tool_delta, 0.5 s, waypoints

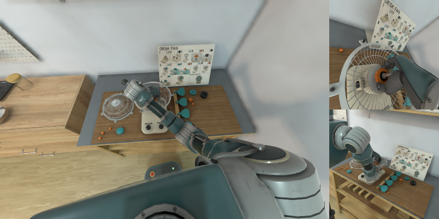R -79 576 409, 2 100 1, 60 -2 80, 44, tips 17 19 124, 24 78 126, 6 79 126, -10 43 56, -22 42 51. Base. Head -14 60. Camera 726, 0 87 49, 100 0 0

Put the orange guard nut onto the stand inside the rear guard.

R497502498500500500504t500498500i500503500m500503500r500499501l500500500 B500500500
